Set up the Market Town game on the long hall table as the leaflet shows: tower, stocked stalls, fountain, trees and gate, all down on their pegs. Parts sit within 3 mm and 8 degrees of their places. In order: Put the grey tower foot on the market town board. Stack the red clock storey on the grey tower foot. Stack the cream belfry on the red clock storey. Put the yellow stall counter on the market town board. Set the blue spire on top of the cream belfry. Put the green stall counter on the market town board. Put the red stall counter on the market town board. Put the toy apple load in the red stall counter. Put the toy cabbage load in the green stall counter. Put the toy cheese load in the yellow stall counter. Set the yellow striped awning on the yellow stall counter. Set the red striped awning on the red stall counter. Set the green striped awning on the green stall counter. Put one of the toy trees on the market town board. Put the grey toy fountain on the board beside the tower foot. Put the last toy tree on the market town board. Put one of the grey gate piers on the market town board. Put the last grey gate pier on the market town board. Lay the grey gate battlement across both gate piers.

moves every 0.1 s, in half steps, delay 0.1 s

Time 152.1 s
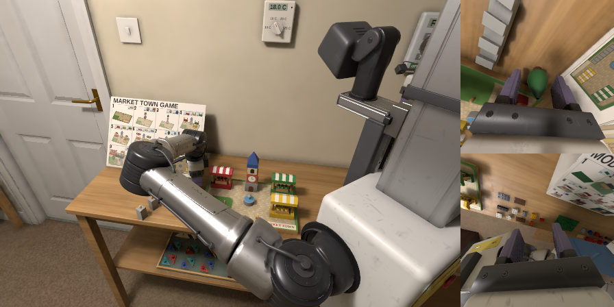C534 R634580422500600500595500533052e707560394 L468663440500600500478500598056e452589364

L500512500
L500506500
hold
hold
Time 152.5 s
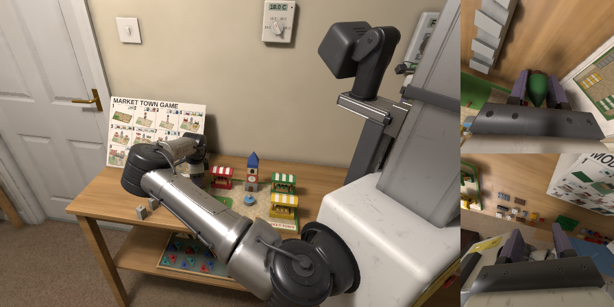C534 R634580422500600500595500533052e707560394 L468665440500600500478500598035e453591365

L500484500
L500466494500498500492
L497444469500488500500e486456467
L499434436500476500500e474442441
L510432408500458500500e468438420
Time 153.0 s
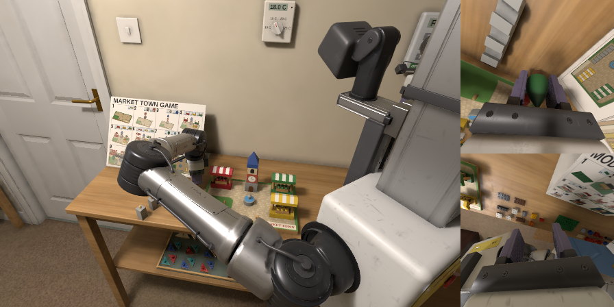C534 R635580422500600500595500533052e707560394 L468659437500600500475500597035e451586362

L528442396498442499500e470444414
L563458407498434499500e487448439
L591478427498436499500e505456475
L606506459498442499500e520470517
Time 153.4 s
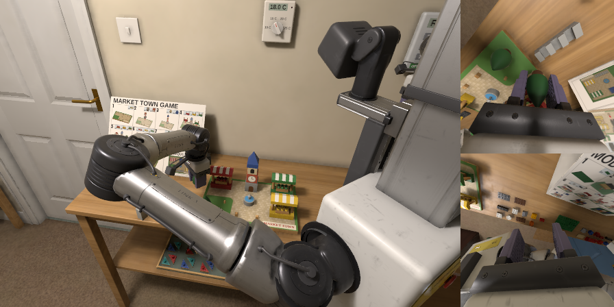C534 R634581421500600500595500533052e707560394 L475646417499600500440499580035e446574346

L602532482498450499500e531486547
L572546496498470499500
L537546500500486500500
L511528499
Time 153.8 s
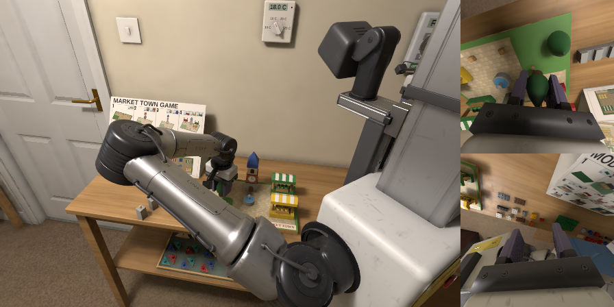C534 R635580422500600500595500533052e707560394 L495651412500600500416500555035e451570353

L503510500
hold
hold
L502506501
L502514501
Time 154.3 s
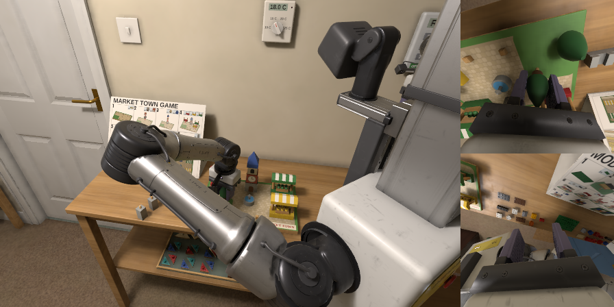C534 R634580422500600500595500533052e707560394 L496655412500600500415500553035e452572355

L502518501
L500520500
L500518500
L500512500
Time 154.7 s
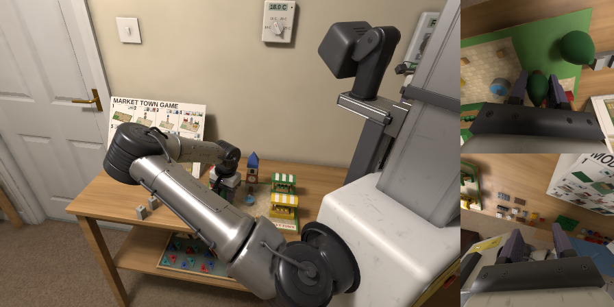C534 R634580422500600500595500533052e707560394 L496658412500600500415500553035e452574356

L500508500
L500506500
hold
hold
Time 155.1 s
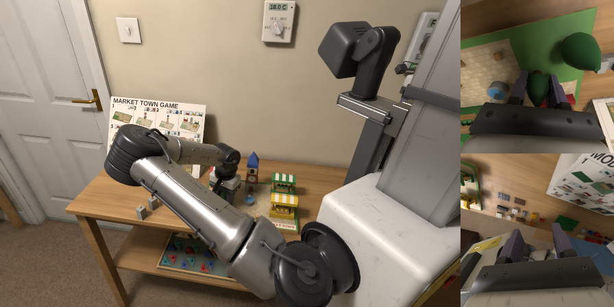C534 R634580422500600500595500533052e707560394 L496660412500600500415500553035e452575357

L500500500
hold
hold
hold
L502500501500500500513
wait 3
L500500500
hold
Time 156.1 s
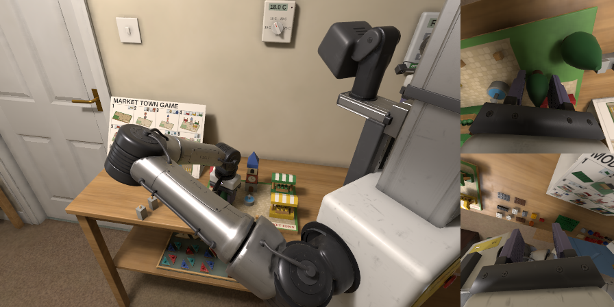C534 R634580422500600500595500533052e707560394 L497660412500600500415500553045e452575357

L500496500
L500484500
L498466499501500498497
L494444498
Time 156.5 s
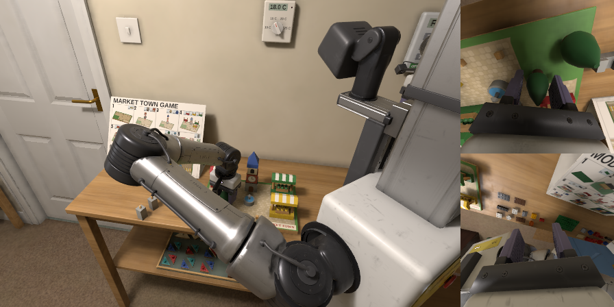C534 R634580422500600500595500533052e707560394 L497659412500600500415500553048e452574356

L477434499500502500500
L446440499
L415458498499504502500e476492445
L395478497500508500500e471506444
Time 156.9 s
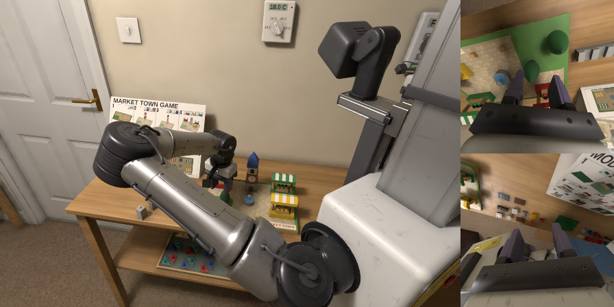C534 R635580422500600500595500533052e707560394 L491647412500600500416500554045e449569348

L386494498500510500500e470520448
L382504497500508500500e472528455
L382512497500508500500e470546461
L382520497499510502500e472552468
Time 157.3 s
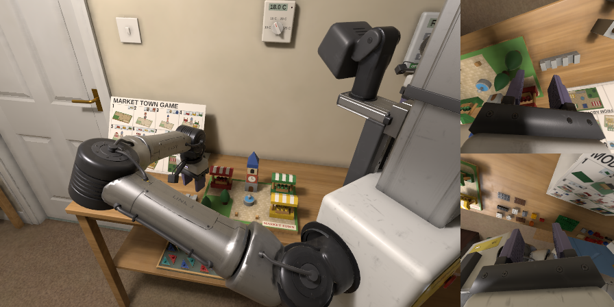C534 R634581422500600500595500533052e707560394 L467644411500600500419500559045e443573337

L385524497499510502500e480544475
L393526499500508500500e488532487
L409528499e492524494
L435526500502502501500
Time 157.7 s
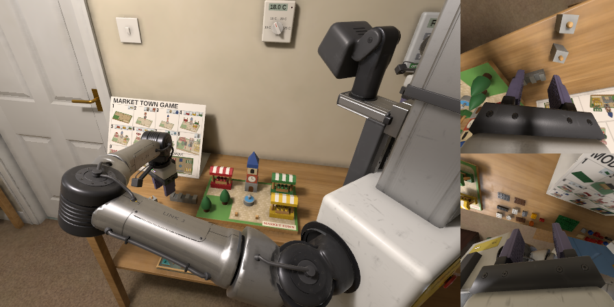C534 R634581422500600500595500533052e707560394 L445648410501600500423501564045e438582331

L462520499
L484510500
hold
hold
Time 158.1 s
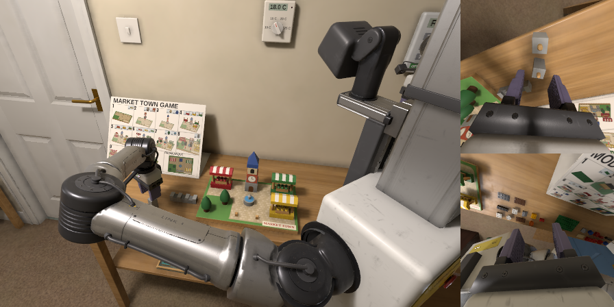C534 R634580422500600500595500533052e707560394 L433653410501600500424500565045e437585331

L502500501
hold
L500506503
L500518503
L499532502
